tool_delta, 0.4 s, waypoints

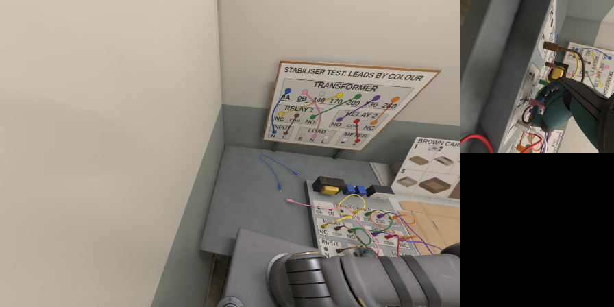R 544 698 77, 73 58 37, -45 0 89, 0, tips 13 32 90, 16 51 91, 6 38 53. Base. Camera 763, 0 77 64, 100 0 0

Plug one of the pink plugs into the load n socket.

R508500506500499500500t504513492i501486492m500500499
